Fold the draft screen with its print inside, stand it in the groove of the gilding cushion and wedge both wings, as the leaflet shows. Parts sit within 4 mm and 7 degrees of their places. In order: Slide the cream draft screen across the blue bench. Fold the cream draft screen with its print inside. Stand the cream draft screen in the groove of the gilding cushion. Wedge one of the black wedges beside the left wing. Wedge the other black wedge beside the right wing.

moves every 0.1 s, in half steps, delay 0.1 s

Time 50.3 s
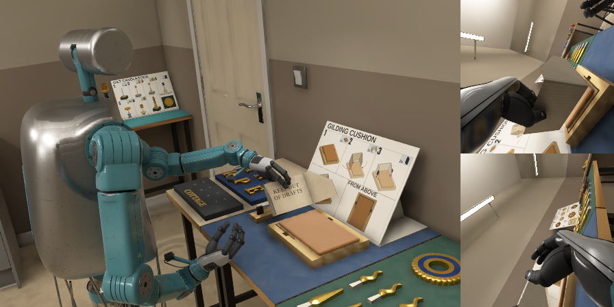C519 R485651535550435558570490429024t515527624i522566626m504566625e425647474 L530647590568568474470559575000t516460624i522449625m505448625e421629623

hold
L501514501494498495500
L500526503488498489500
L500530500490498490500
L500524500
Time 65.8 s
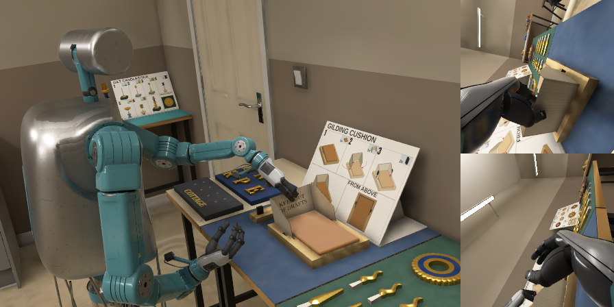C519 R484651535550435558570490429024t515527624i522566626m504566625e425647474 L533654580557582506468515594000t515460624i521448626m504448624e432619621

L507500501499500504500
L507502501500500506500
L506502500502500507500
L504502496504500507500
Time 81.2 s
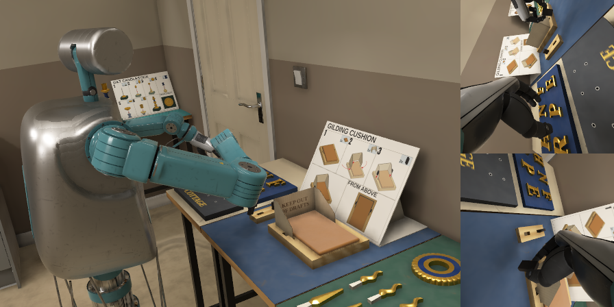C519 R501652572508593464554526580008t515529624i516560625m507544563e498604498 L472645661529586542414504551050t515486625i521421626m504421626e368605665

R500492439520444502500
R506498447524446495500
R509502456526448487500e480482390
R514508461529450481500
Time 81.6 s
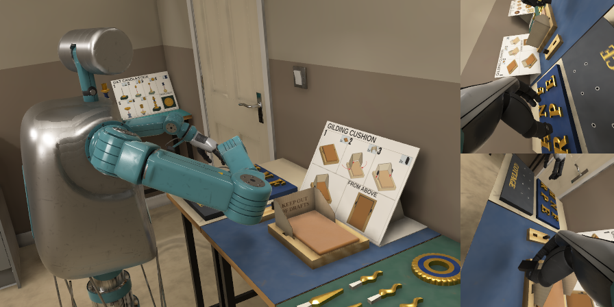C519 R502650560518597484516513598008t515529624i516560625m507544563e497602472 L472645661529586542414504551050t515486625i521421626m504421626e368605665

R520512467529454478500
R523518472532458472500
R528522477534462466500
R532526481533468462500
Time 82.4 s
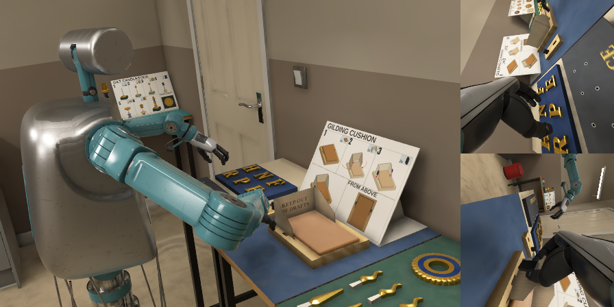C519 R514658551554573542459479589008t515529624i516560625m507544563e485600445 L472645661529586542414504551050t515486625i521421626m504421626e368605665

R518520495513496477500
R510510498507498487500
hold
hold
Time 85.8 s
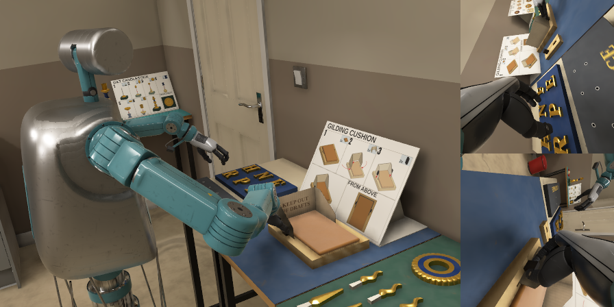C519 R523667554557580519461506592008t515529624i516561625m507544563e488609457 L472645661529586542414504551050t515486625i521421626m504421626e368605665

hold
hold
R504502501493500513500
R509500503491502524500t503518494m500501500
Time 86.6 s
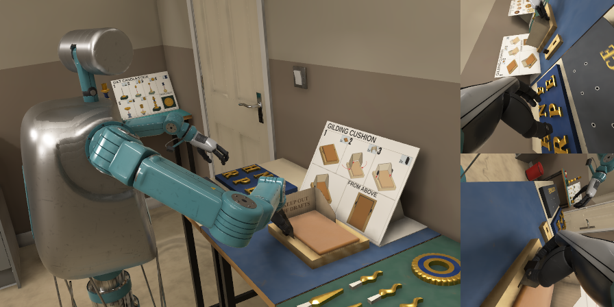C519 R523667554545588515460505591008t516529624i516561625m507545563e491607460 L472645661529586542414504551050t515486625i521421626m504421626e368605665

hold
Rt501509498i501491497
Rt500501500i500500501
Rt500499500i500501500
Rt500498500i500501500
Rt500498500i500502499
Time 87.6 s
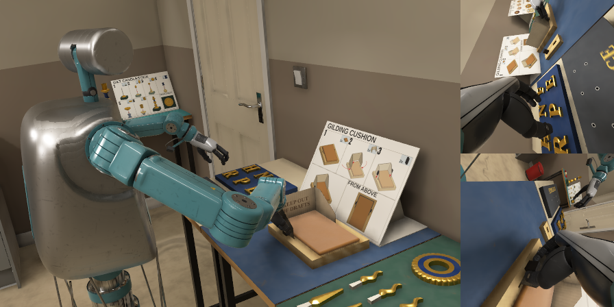C519 R523668554545588515460506591019t516523624i516568625m507544564e491607461 L472645661529586542414504551050t515486625i521421626m504421626e368605665

Rt499481499i500520498m500499507
Rt499492499i500513498m500500506
Rt500503500i500502500m500500504
Rt500507501i500494502
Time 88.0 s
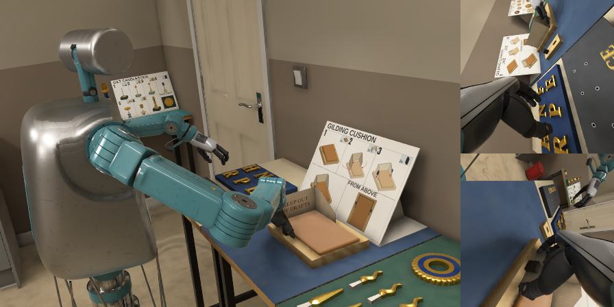C519 R523668555545588515460506591049t515504623i516591624m507543572e491607461 L472645661529586542414504551050t515486625i521421626m504421626e368605665

Rt500506501i499491502
hold
Rt500505500i500493500
Rt501513499i501487499m500500497
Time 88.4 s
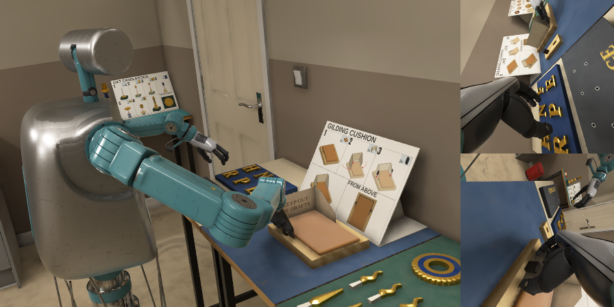C519 R523667555545588515460505591038t515510624i515584626m507543574e491607461 L472645661529586542414504551050t515486625i521421626m504421626e368605665

Rt501520497i501480497
R500500500t501513499i501488499m500500497
R496500502t500507499i500499500m500500497
R489490500t499491501i499516502m499500503
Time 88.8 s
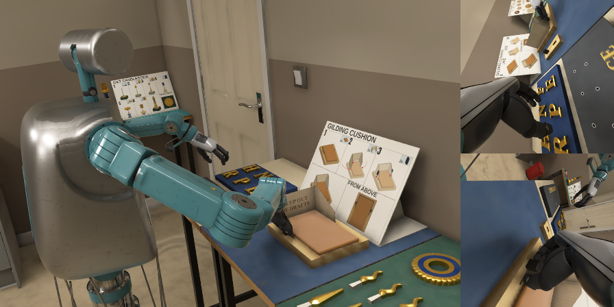C519 R524667554546588514460506592020t516520624i516567624m507543571e491607460 L472645661529586542414504551050t515486625i521421626m504421626e368605665

R480474498t499489500
R476460494t499489500
R476454491t500496500i500503500
R480462495t501501500
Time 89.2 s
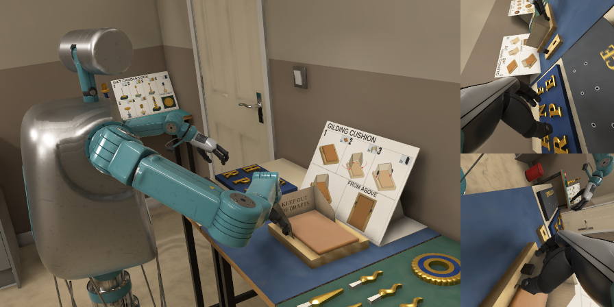C519 R519661553545588515460506591038t515509624i515582626m506543574e491605458 L472645661529586542414504551050t515486625i521421626m504421626e368605665

R491480497
Rt500502500
hold
hold
hold
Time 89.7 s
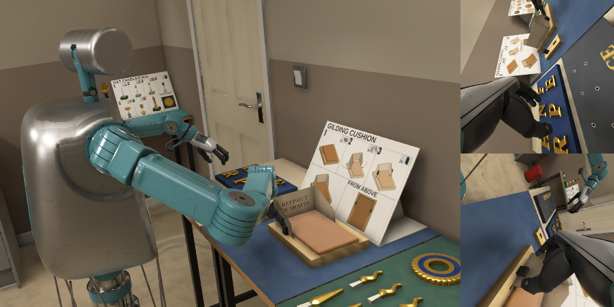C519 R518658552545588515460506591037t515511624i515582626m506543574e491603456 L472645661529586542414504551050t515486625i521421626m504421626e368605665

R489490517495512514500
R477478536489522529500
R470470552486530539500
R472470559483536544500
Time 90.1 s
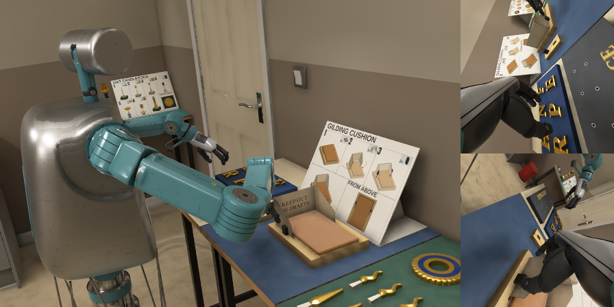C519 R514655557534594506469505595036t515511624i515582626m506543574e493604461 L472645661529586542414504551050t515486625i521421626m504421626e368605665

R478472561481542540500
R486476561480548530500
R497482561478554520500
R506488561479558513500
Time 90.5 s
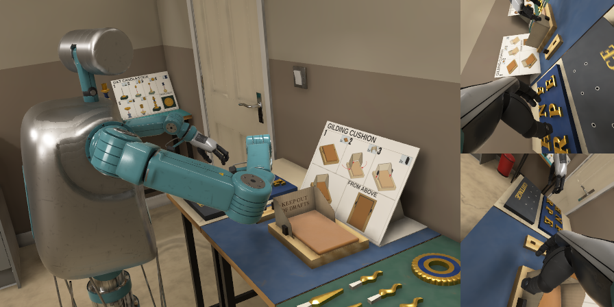C519 R509650569507599485499515599036t515511624i515582626m506543574e498604479 L472645661529586542414504551050t515486625i521421626m504421626e368605665

R514494560480560506500
R521498559483560500500
R526504560487560490500
R529510560491560483500
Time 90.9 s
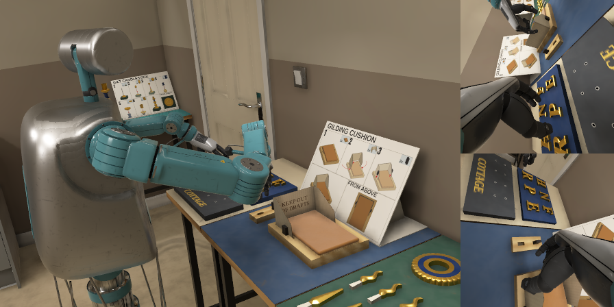C519 R512648581493596472540529587036t515511624i515582626m506543574e499602500 L472645661529586542414504551050t515486625i521421626m504421626e368605665

R529516560495560479500
R529520563499558475500e470490587
R523526566506552470500
R517530566515544467500e462500569
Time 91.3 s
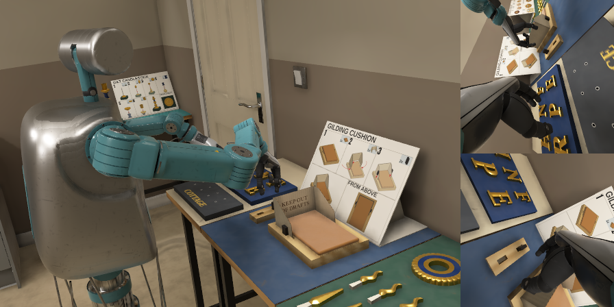C519 R518652595495596471576522560036t515511624i515582626m506543574e493600518 L472645661529586542414504551050t515486625i521421626m504421626e368605665

R510530556516534471500e466500556
R508522544513526477500e470500546
R505512524508514486500
R503504508
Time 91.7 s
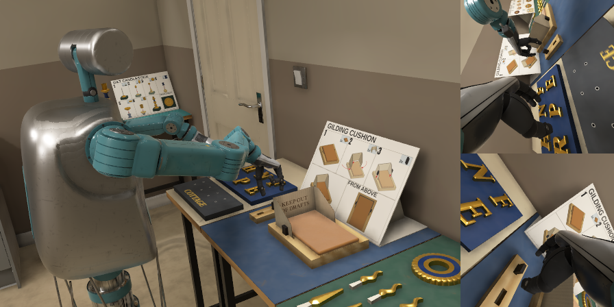C519 R520657606507598480591502541036t515511624i515582626m506543574e486600532 L472645661529586542414504551050t515486625i521421626m504421626e368605665

hold
hold
hold
R500514497t501503500i500498500
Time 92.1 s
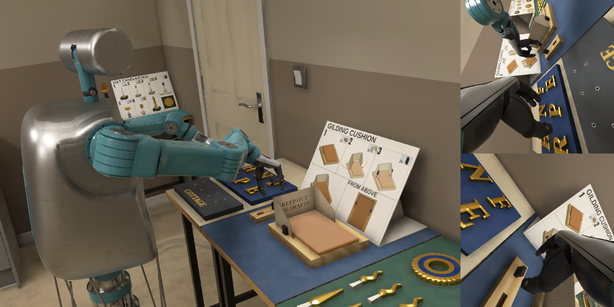C519 R521657606508598481591500541036t515511624i515582626m506543574e485600533 L472645661529586542414504551050t515486625i521421626m504421626e368605665

R503530494t501508500i500492500
R505540491t500511500i500489500
R504542493500500497500t500511500i500488500
R504536493t500510500i500487500
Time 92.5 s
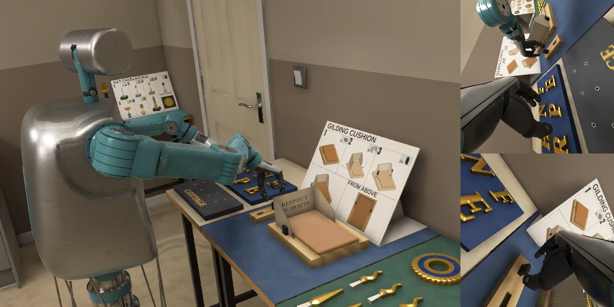C519 R521664605508598481591500541024t515520624i515574626m506543574e484602532 L472645661529586542414504551050t515486625i521421626m504421626e368605665

R503528494t500509500i500487500
R501514496t500510500i500493500
Rt500501500i500497499
R500502500t500506498i501491497m500500499
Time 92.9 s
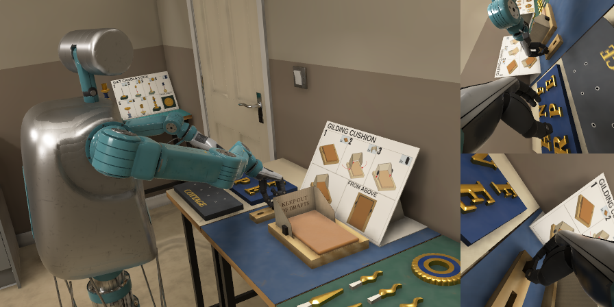C519 R522668604509598481591499541009t515529625i515563626m506543574e483605532 L472645661529586542414504551050t515486625i521421626m504421626e368605665

Rt501512496i502483494m501500497
Rt502518494i503480493
Ri503482493m500500497
Rt502519494i503481493m500500497
Rm500500497
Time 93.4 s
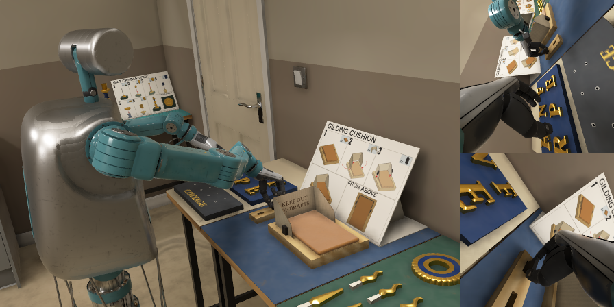C519 R522669604509598481591499541008t515529624i516560625m506543571e483605532 L472645661529586542414504551050t515486625i521421626m504421626e368605665

Rm500500497
hold
Rm500500497
hold
R500496500
R500480500i503482493m500501497
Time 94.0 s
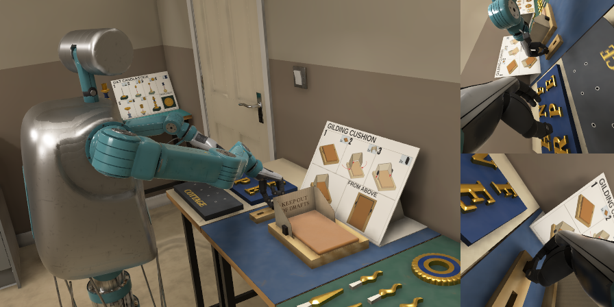C519 R522669604509598481591499541008t515529624i516560625m507544566e483605532 L472645661529586542414504551050t515486625i521421626m504421626e368605665

R501460499501498501500
R503442491501494501500
R504430482503490503500e541470462
R510418460504480507500
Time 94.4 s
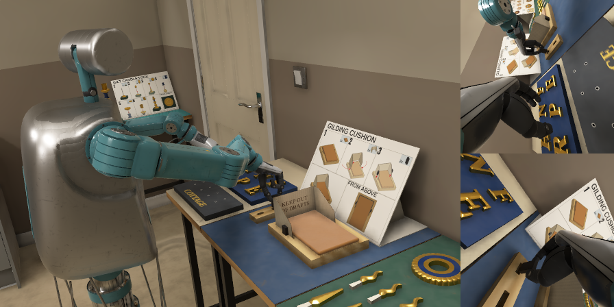C519 R522661603509598482590499543008t515529624i516560625m507545563e486603529 L472645661529586542414504551050t515486625i521421626m504421626e368605665

R517410439506468511500
R519410424509460514500
R520416417510456515500
R523432406512452514500
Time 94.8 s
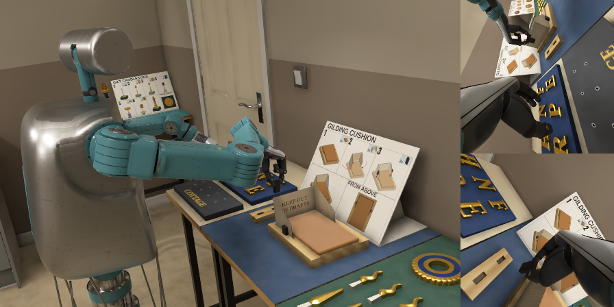C519 R525643592506599488579502561008t515529624i516560625m507545563e498596509 L472645661529586542414504551050t515486625i521421626m504421626e368605665

R527452396512450514500e516478361
R527484387513452512500e499488364
R525510386512452511500
R521532388510456510500
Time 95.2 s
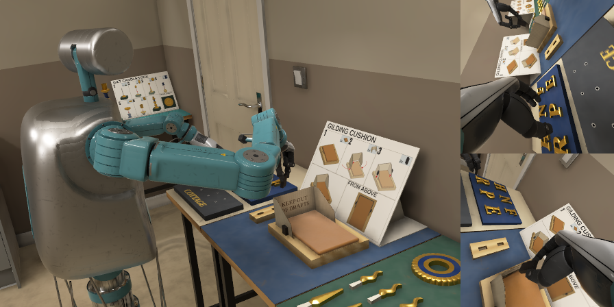C519 R529633571500600498553502585008t515529624i516560625m507545563e502592481 L472645661529586542414504551050t515486625i521421626m504421626e368605665

R518544391512462508500
R517548389511464505500
R515544388510466504500
R514538389510466504500
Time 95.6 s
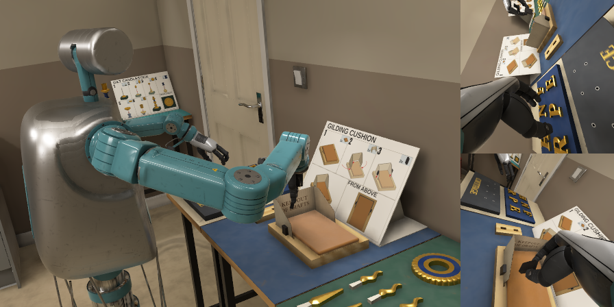C519 R533641548494600505526496596008t515529624i516560625m507545563e496595460 L472645661529586542414504551050t515486625i521421626m504421626e368605665

R511534392510468504500
R510530405509472503500
R508524422507476501500
R504512455
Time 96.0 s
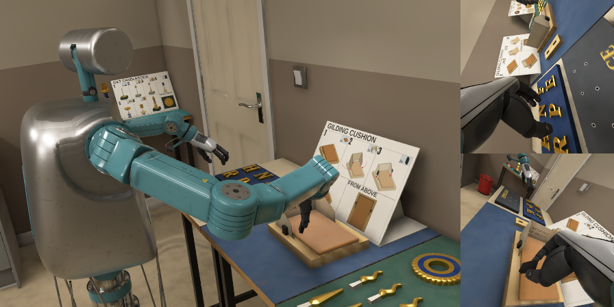C519 R536648526490599511504489599008t515529624i516560625m507545563e490597449 L472645661529586542414504551050t515486625i521421626m504421626e368605665

hold
hold
hold
B502497504
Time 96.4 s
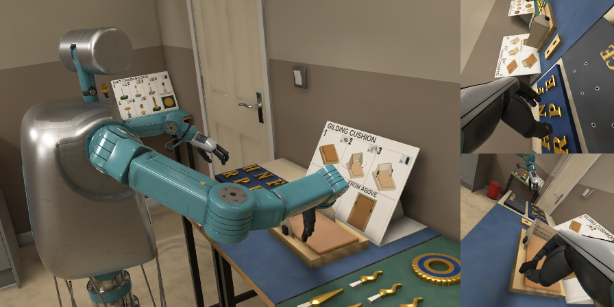C519 R536649520489599512498488599008t515529624i516560625m507545563e489597448 L472645661529586542414504551050t515486625i521421626m504421626e368605665

B508490516
B517481533
B526472548
B532466559
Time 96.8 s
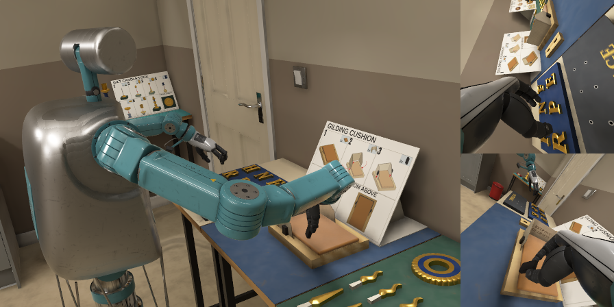C519 R541649525489599511493488599008t515529624i516560625m507545563e498597451 L471645663527586543412504547050t515486625i521421626m504421626e367605661

B534463565
B534463565
B531466559
B526472549
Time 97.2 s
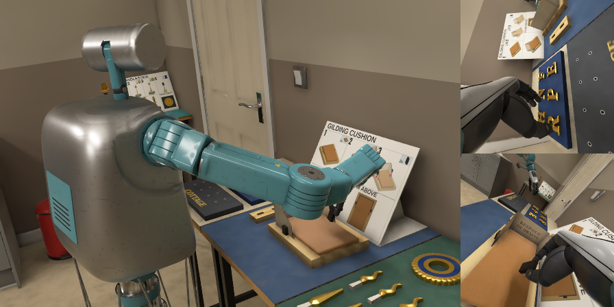C519 R561649547487599509475488596008t515529624i516560625m507545563e533597466 L466645669518586547404504529050t515486625i521421626m504421626e363605648

B518480535
B509490518
hold
hold
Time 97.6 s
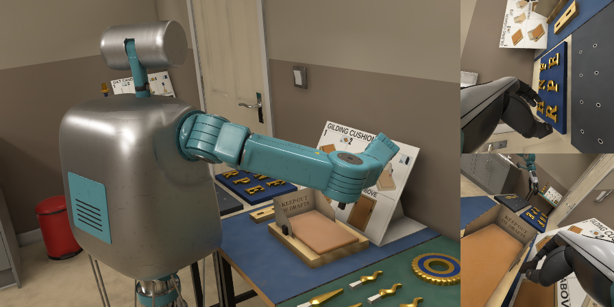C519 R571650562486599507464488593008t515529624i516560625m507545563e551597478 L463645672513586549402504518050t515486625i521421626m504421626e363605639

hold
hold
hold
hold
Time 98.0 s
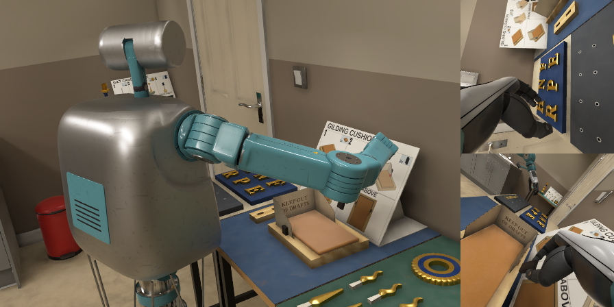C519 R570649562486599507464488593008t515529624i516560625m507545563e551597478 L462645672513586549402504519050t515486625i521421626m504421626e363605640

R499502503
R498514514501502506500
R495528530504504513500
R493538539505504520500
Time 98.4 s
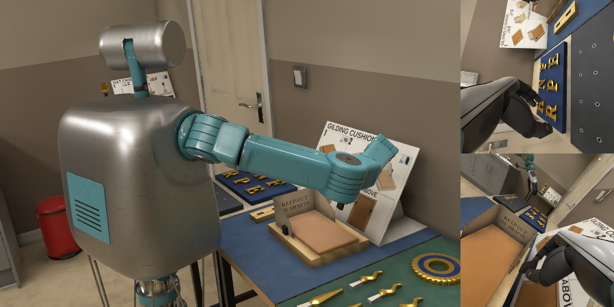C519 R570651564483598508465486593008t515529624i516560625m507545563e551598479 L462645672513586549402504519050t515486625i521421626m504421626e363605640

R492540542506504521500
R489538532504504516500
R489534519503502510500
R493520508
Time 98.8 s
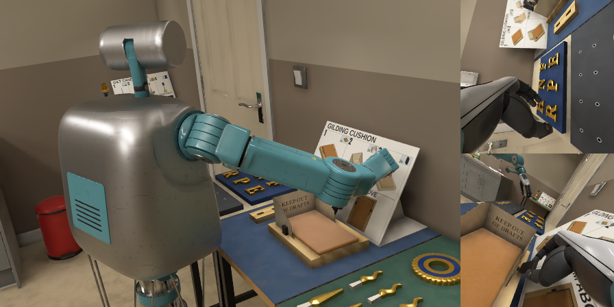C519 R568659571470595512470479593008t515529624i516560625m507545563e550605489 L462645672513586549402504519050t515486625i521421626m504421626e363605640

hold
hold
hold
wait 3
R499502498501502502500t502516495i503485495
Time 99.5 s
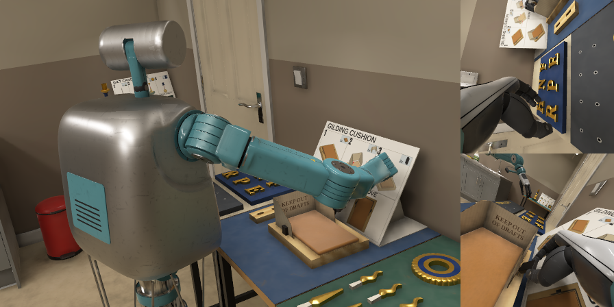C519 R567661572469594513471478593008t515529624i516560625m507545563e549606491 L462645672513586549402504519050t515486625i521421626m504421626e363605640

R496504497499504503500t501514496i502487496
R494506496498504505500t501513496i502489496
R495508498t501512497i501489497
R497510499499498503500t501511497
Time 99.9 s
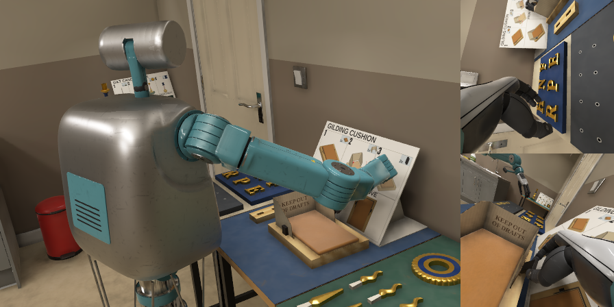C519 R566662571467594513473478594009t515529624i516561625m507545563e549607490 L462645672513586549402504519050t515486625i521421626m504421626e363605640

R500506496497496499500t501510497i501490497
R502502495493496499500
R497502499485492496500t501509498
R493502508477488494500i502491497
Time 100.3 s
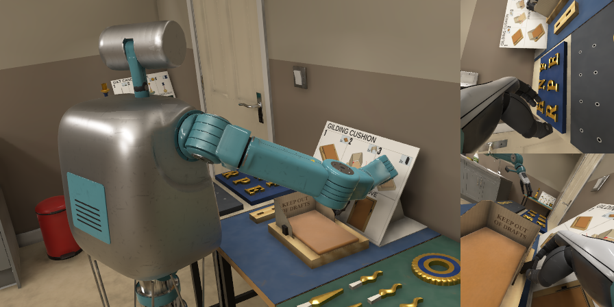C519 R566663571467594508471482594009t516529624i515561626m507545563e549607491 L462645672513586549402504519050t515486625i521421626m504421626e363605640

R490502512474488493500
R491504509476490496500
R491506504485494501500
R490510503494496505500
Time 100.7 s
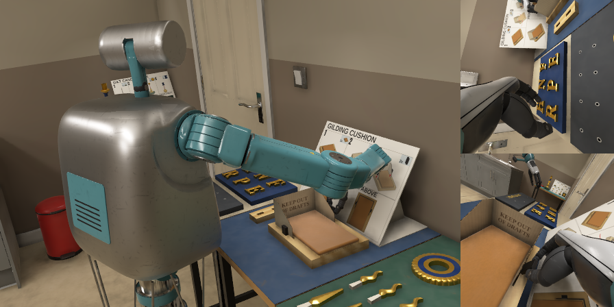C519 R564663572471595490463498593009t516529624i516561625m507545563e550604499 L462645672513586549402504518050t515486625i521421626m504421626e363605640

R493512499496498506500i501491498
R493512499496500506500
R495514498498500505500
R502500499500500500500
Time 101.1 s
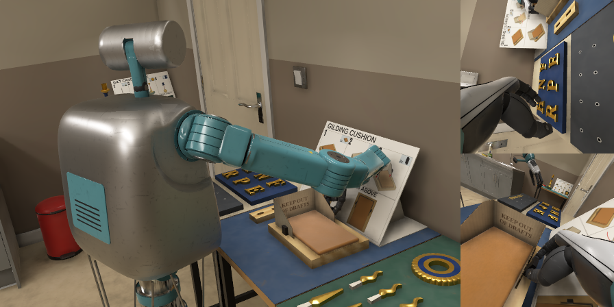C519 R563665572467593486462500592009t516530624i516562626m507545563e550605502 L462645672513586549402504519050t515486625i521421626m504421626e363605640

hold
hold
R500498500
hold
hold
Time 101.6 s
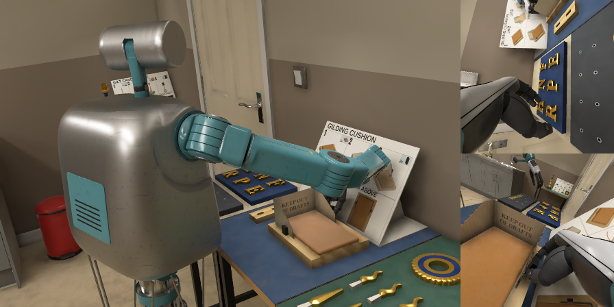C519 R563664572467594487462500592009t516529624i516562626m507545563e550605502 L462645672513586549402504519050t515486625i521421626m504421626e363605640

R499500498502500504500t500511497i501488496
R498498496513502507500t501518494i503481492m500500501
R499498494523504511500t502522492i504477490
R500500491529506513500t502523492i504476491
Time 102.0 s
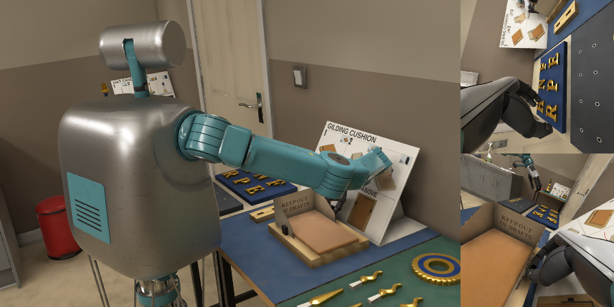C519 R563664572464593493463493593008t516529624i516561625m507545563e549605501 L462645672513586549402504519050t515486625i521421626m504421626e363605640

R500502491529504513500t502524492i504477491m500500499
R501502493518502509500
R499504498
R497506499t506522492
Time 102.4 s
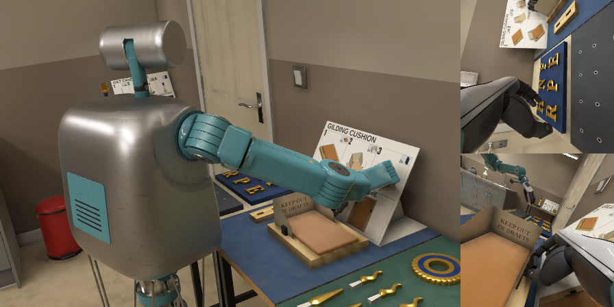C519 R563664571457590509467475591006t512531624i523560626m507545563e548609497 L462645672513586549402504519050t515486625i521421626m504421626e363605640

R495506498500500500500t508520493i496479491
R497500499t509518494
Rt510518494i497480492
Ri501481493
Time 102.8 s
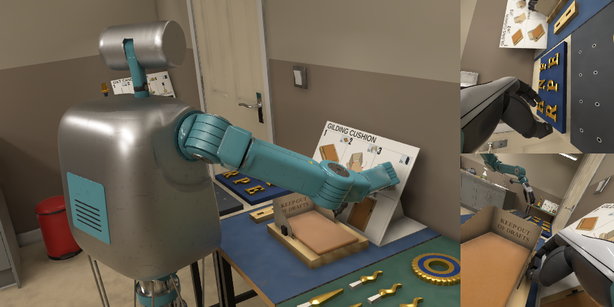C519 R563664571457590509467475591008t515529624i517560626m507545563e547610497 L462645672513586549402504519050t515486625i521421626m504421626e363605640

Rt504520493
hold
hold
R497500499t500520494m500501500
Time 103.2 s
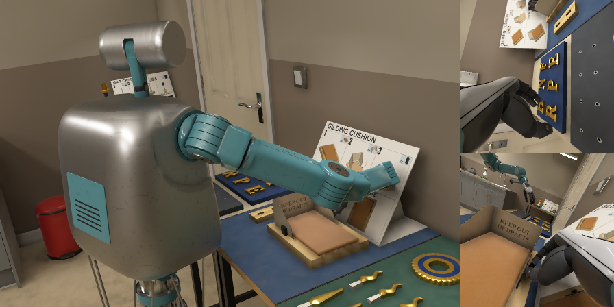C519 R563664571457590509467475591008t520530624i515561626m507544562e548609497 L462645672513586549402504519050t515486625i521421626m504421626e363605640

R497502499
R496504497503498501500
R498506496
R499506498503500501500t500518494i503481493
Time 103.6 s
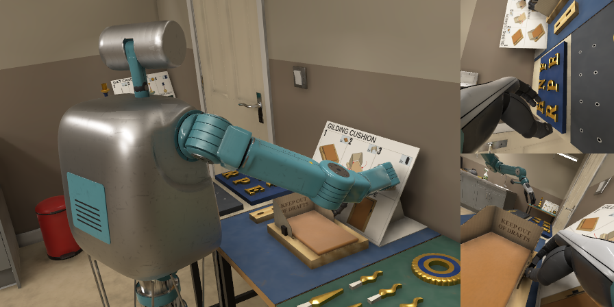C519 R562665571457590510466474590008t518530624i515561626m507545562e547610497 L462645672513586549402504519050t515486625i521421626m504421626e363605640

hold
Rt500517494i503482493
R499502498i503482494
R501502497497500499500
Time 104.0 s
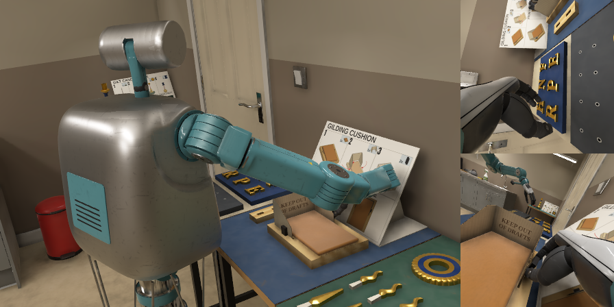C519 R562665571457589511466473590008t517530624i515561626m507545562e547610497 L462645672513586549402504519050t515486625i521421626m504421626e363605640

R501500497492498497500t501520494i504480493
R500500500488498495500i504478492
R499502503483498493500i503479492
R498502505479496490500t502518494
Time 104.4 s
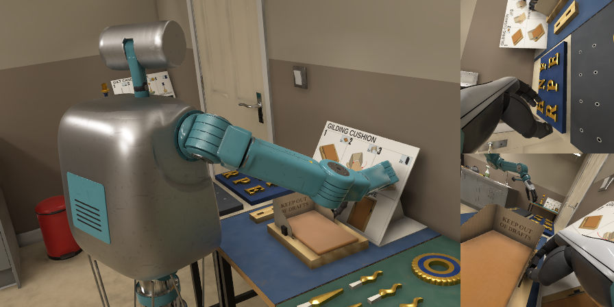C519 R562666570459591505465479591008t516531624i517562626m507545562e548609497 L462645672513586549402504519050t515486625i521421626m504421626e363605640

R498504505479496490500t501517495i502480493
R498504505480496492500t501516495i503481493
R497506504486498494500t501515495i503482493
R498508501491500496500
